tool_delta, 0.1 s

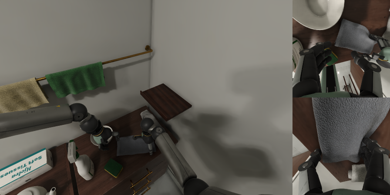R 17 788 396, 4 100 3, -25 -2 97, 109, tips 0 -64 146, 23 64 148, 0 63 148, -23 63 148. L -202 668 348, 22 97 12, 89 -25 39, 51, tips 0 36 145, 23 -34 147, 0 -34 147, -23 -33 147. Base. Head -8 42. Camera 808, 0 67 74, 100 0 0

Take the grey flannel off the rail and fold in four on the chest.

R499498501501500500517t500492499i500512497m500513497r500508498 L501500500500500500501t500500500i500500500m500500500r500500500 B500500500
